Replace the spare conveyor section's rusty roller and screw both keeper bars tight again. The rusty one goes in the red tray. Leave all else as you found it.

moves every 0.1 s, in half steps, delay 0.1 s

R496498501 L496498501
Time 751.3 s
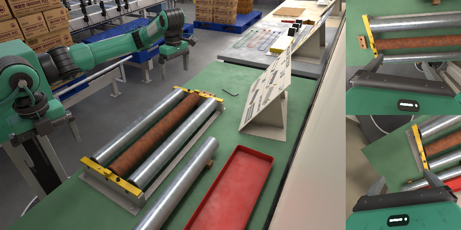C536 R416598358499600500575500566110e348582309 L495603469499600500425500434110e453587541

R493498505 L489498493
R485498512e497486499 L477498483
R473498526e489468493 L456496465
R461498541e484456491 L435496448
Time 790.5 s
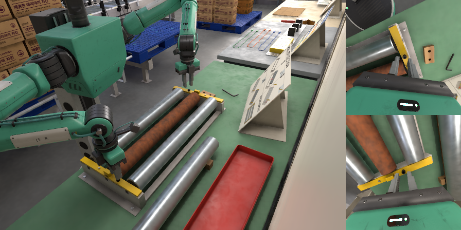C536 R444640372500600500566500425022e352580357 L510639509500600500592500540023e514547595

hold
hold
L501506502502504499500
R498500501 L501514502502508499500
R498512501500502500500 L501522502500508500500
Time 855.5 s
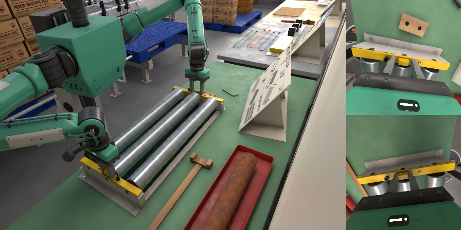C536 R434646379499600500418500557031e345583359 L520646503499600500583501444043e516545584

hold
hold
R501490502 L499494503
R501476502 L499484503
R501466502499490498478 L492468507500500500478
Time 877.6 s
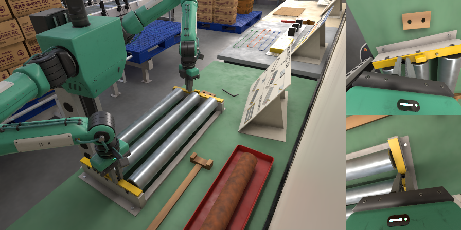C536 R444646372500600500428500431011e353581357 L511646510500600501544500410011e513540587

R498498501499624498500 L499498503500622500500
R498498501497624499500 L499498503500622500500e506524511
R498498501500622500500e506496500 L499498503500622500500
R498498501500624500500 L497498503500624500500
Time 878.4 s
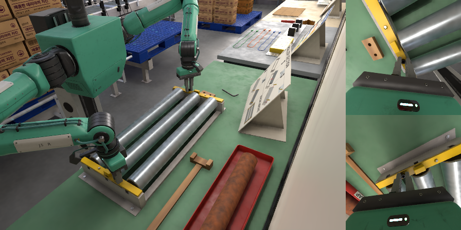C536 R444646372500600501448500585011e353581357 L511646509500600499403500476011e516549592

R498498501500624500500e506498498 L500498506502622499500e502514506
R498498501500624500500 L500498506502622499500
R498498501500624500500 L502498506501624497500e497488492
R498498501500622500500 L502498506499624498500
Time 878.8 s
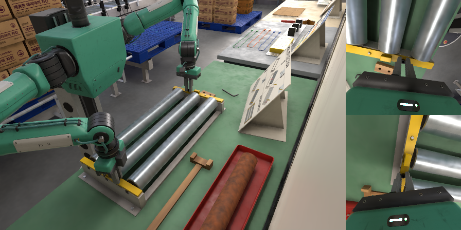C536 R444646372500600501534499594011e353581357 L510646509499600500420500560011e516551593

R498498501500622500500 L504498505501622497500
R499498503500624500500e503496501 L504498505501622497500
R498498501500624500500 L504498505499624498500
R498498501500622500500 L504498505499622498500e497490492
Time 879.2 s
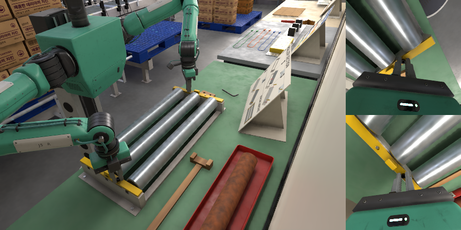C536 R444646372500600500594500533011e353581357 L510646509499600500497500600011e516551593

R498498501500624500500 L503498503499622498500
R498498501500624500500 L503498503499622498500
R498498501500624500500 L503498503499624498500
R498498501500596500500 L503498501499598498500e503512503
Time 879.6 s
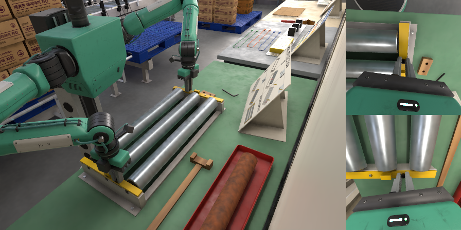C536 R444646372500600500585500447011e353581357 L510646510499600500576501565011e516550593

R498498501500548500500e503494501 L503498501499548498500
hold
R498498501498502501500
hold
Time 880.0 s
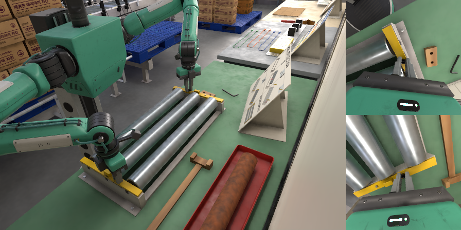C536 R444646372501600501563500422011e352581357 L511646510499600500593501537011e516551593

L503498501499500498500
hold
hold
R498498501500498500514 L503498501499498498514
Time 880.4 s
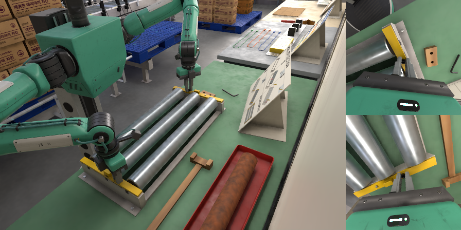C536 R444646372500600500563500422011e353581357 L511646510499600500593501537011e516551593

R498498501500498500509 L503498501499498498508
hold
hold
R499496504498474501500 L499498503500474500500
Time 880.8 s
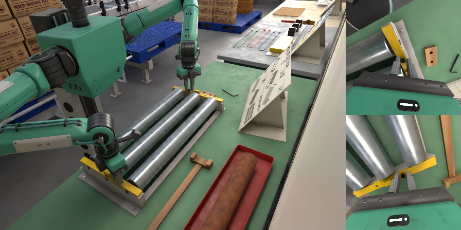C536 R444646371500600500563500423020e352581357 L511646510500600500593500537019e516551593

R499496504500426500500 L499500503500426500500
R499498503500390500500 L498500501500390500500e499492492
R498498501500380500500 L498498501500378500500
R499498503500378500500 L498498501500376500500
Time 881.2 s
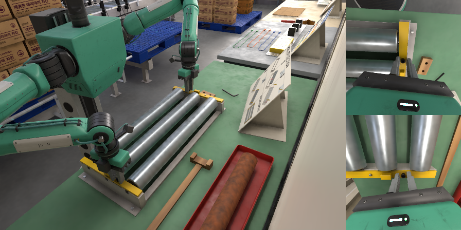C536 R444646372500600500595500469020e352581357 L511646510500600500558500581019e516550592

R499498503500378500500e506494498 L499498503500378500500e497486492
R499498503500376500500 L499498503500378500500
R499496503498376501500 L499498503500376500500
R499498503498376501500 L499498503500376500500e497486491
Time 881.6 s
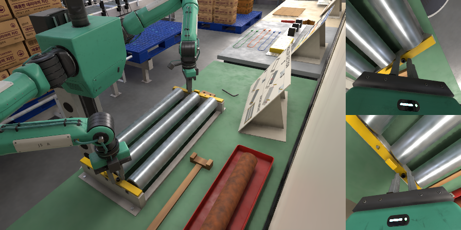C536 R444646372500600501584499554020e352581357 L511646509500600500474500596019e515546591

R499498503500376500500 L499500503500376500500
R499498503500378500500 L499500503500378500500
R498498501500378500500 L499498503500378500500
R498498501498378501500e508494499 L499498503500378500500e494480487
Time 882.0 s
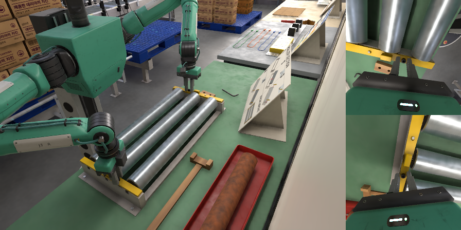C536 R443646372500600501511499599020e353581357 L511646510500600500408500540019e514542589

R499496503498376501500 L499498503500378500500e498494494
R499496504500376500500 L499500503500378500500e505510502
R499498503501378502500 L499500503500378500500
R500498500498378501500 L499500503500376500500e500496494
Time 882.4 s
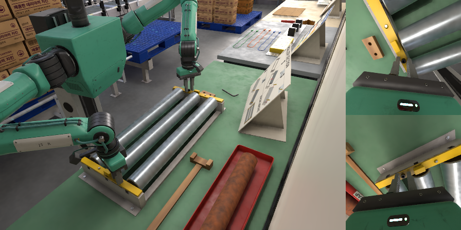C536 R443646372500600501429499570020e353580357 L511646510500600500411500454019e513540588

R498498501498378501500 L499498503500376500500e504510505
R499498503500378500500 L499498503500378500500e504510505
R499498504500376500500 L499498504500376500500
R499498503500376500500 L501498502499378498500e503506501
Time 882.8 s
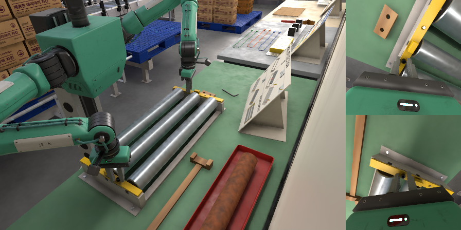C536 R444646372500600500401499489020e353581357 L511646510500600500481500402019e513541588

R498498501500378500500 L498498501499378498500
R501496502500378500500 L499500503498378501500e501498496
R499498503500378500500 L499498503498376501500
R499498503500404500479 L499500503500402500480e497492492
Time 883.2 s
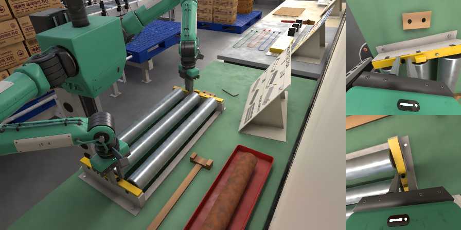C536 R444646372500600500446500416020e353581357 L511646510500600500564500423019e513539587

R499498503500450500500 L499498503500452500500
hold
hold
R498498501500528500500 L500498500499526498500
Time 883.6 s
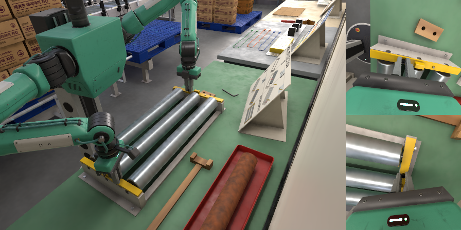C536 R444646372500600500477500403012e353581357 L511646510500600500586501448011e512538586

R498498501499576498500e504494499 L500498500499574498500e502502499
R498498501499610498500 L500498500500610500500e510524511
R498498501500622500500 L499498503500622500500
R498498501500624500500 L499498503500622500500
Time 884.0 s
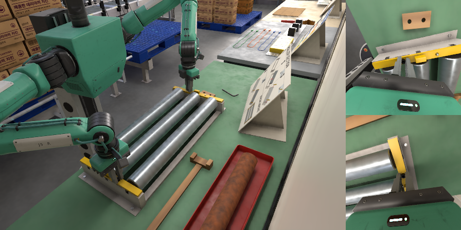C536 R444646372500600500428500431012e353581357 L511646510500600500545500411011e513540587

R498498501498624501500 L499498503500624500500e508524512
R498498501498624501500 L499498503500624500500
R498498501500622500500 L499498503500622500500
R498498501500622500500 L499498504500622500500e505520509
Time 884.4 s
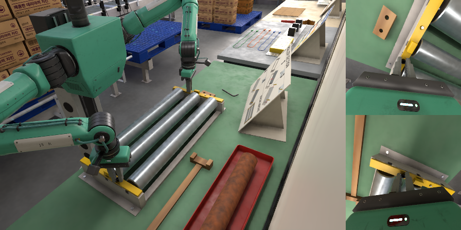C536 R444646372500600500401500513011e353581357 L511646509500600500458500409011e515545590

R498498501500624500500e504496501 L499498504500624500500
R498498501500624500500 L499498504500624500500
R498498501500622500500 L499498504500622500500e505518507
R498498501500624500500 L500498506501622497500
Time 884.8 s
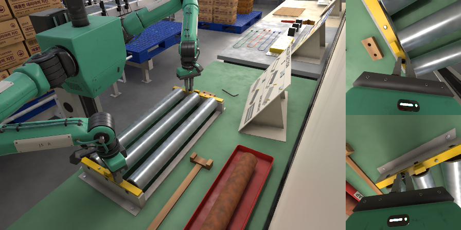C536 R444646372500600501448500585011e353581357 L511646509500600500403500476011e516548592

R498498501500624500500 L500498506501622497500e505516507
R498498501500624500500 L502498506502624499500
R498498501500622500500 L502498506502622499500e498486494
R498498501500624500500e504496501 L502498506499622498500
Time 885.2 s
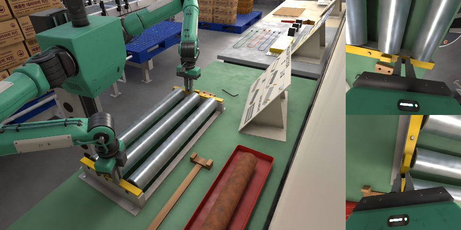C536 R444646372500600501534499594011e353581357 L510646509499600500420500560011e517552593

R498498501500622500500 L504498505499622498500
R499498503500622500500 L504498505501622497500
R499498503500624500500 L504498505501622497500e502512506
R499498503500624500500e502498499 L503498503499624498500e497496499
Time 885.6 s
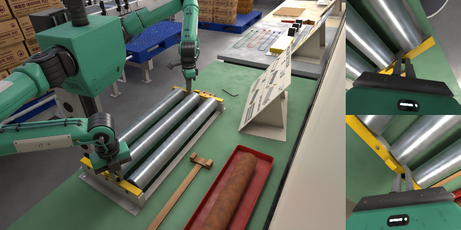C536 R444646372500600500594500533012e353581357 L510646509499600500496500600012e516550593

R499498503500624500500 L501498504499626498500
R499498503499624498500 L499498503499626498500
R499498503499624498500 L499498504500624500500
R499498503500598500500 L499500504500596500500
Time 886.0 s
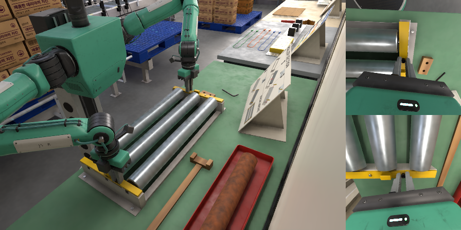C536 R444646372501600500585500447013e353581357 L511646509500600500576500565012e516550593

R499498503500550500500 L499500504500550500500
hold
hold
hold
